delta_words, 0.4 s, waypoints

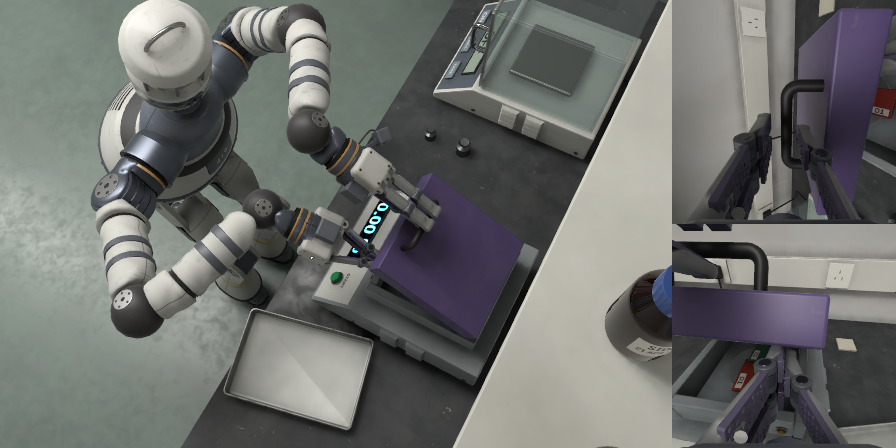R -8 1155 411, 87 34 -34, -37 0 -93, 0. L 56 1058 460, 75 51 -42, -45 86 25, 26. Camera 1386, -7 92 39, 100 8 0

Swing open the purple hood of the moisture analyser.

R right 25 up 49 near 15 tipaway 0 L left 60 up 33 away 67 tipaway 0 open 40
